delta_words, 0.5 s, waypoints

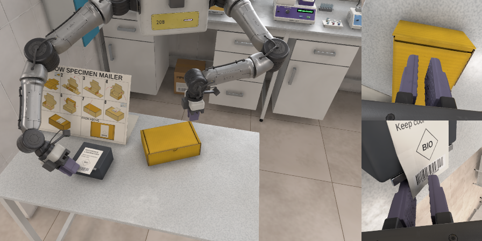R -374 854 634, 69 71 -14, 69 -71 -14, 20. L 70 791 865, 0 100 0, 28 0 -96, 13. Base. Camera 1758, 2 69 73, 100 -2 0

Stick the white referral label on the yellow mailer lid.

R right 3 tipaway 0 close 20 L right 1 B500500500
